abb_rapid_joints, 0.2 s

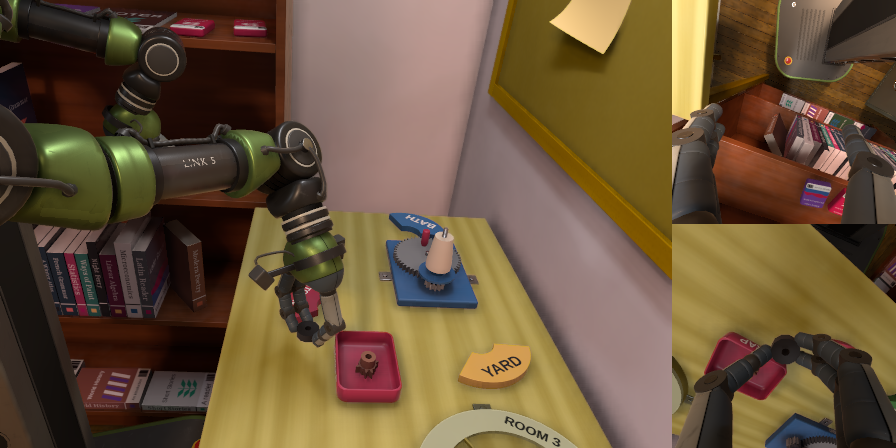R joints -33 -18 98 -39 -87 -76, 316 -152 865, 0 0 -100, -40 92 0, 23, tips 0 -20 145, 12 20 146, -12 19 146. L joints 0 -46 121 0 -109 0, 106 221 913, 10 0 -100, -100 0 -10, 126, tips 0 75 145, 12 -74 147, -12 -74 147. Torso joints 815. Camera 174 -642 1339, 28 81 -51, 96 -28 7
T_ROB_R: MoveAbsJ [-32.5,-18.4,97.6,-39.3,-87.4,-76.2], vmax, fine, tool0;
T_ROB_R: g_MoveTo 22.6;
T_ROB_R: Set_thumb [0.0,-20.5,144.7];
T_ROB_R: Set_index [11.5,19.9,146.4];
T_ROB_R: Set_middle [-11.5,18.6,146.4];
T_ROB_L: MoveAbsJ [0.3,-46.2,120.6,-0.1,-108.8,-0.4], vmax, fine, tool0;
T_ROB_L: g_MoveTo 126.1;
T_ROB_L: Set_thumb [0.0,75.2,145.4];
T_ROB_L: Set_index [11.5,-74.1,146.5];
T_ROB_L: Set_middle [-11.5,-74.1,146.5];
Set_torso [815.0];

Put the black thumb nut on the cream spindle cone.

T_ROB_R: MoveAbsJ [-31.3,-15.0,105.0,-39.6,-94.6,-84.3], vmax, fine, tool0;
T_ROB_R: g_MoveTo 7.5;
T_ROB_R: Set_thumb [0.0,-10.7,141.0];
T_ROB_R: Set_index [11.5,11.0,143.5];
T_ROB_R: Set_middle [-11.5,10.1,143.7];
T_ROB_L: MoveAbsJ [0.4,-46.2,120.6,-0.2,-108.9,-0.5], vmax, fine, tool0;
